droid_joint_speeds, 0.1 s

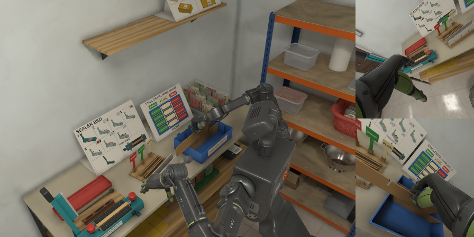R joints 108 58 -113 119 -130 63 -102, 514 -232 174, 13 -1 -99, 99 -6 13, 0, tips 16 40 123, 24 52 125, 6 52 125, -10 38 59, -21 39 53. L joints 51 113 -17 131 106 -74 33, 308 360 344, 0 0 -100, -100 0 0, 96, tips 15 12 123, 21 -106 124, 4 -106 125, -13 -107 122, -28 -104 102. Torso joints 402. Base. Camera -274 989 1361, 48 -64 -60, -81 -58 -4

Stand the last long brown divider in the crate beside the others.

[0.12, 0.75, -0.03, 0.21, 0.11, -0.06, -0.51, 1.00, 0.000, 0.000, 0.000, 0.000, 0.000, 0.000, 0.000, 0.000, 0.000, 0.000, 0.000, 0.000, 0.000, 0.000, 0.000, 0.00, 0.00, 0.00, 0.00, 0.00, 0.00, 0.00, 0.00, 0.000, 0.000, 0.000, 0.000, 0.000, 0.000, 0.000, 0.000, 0.000, 0.000, 0.000, 0.000, 0.000, 0.000, 0.000, 0.000, 0.000, 0.000, 0.00]
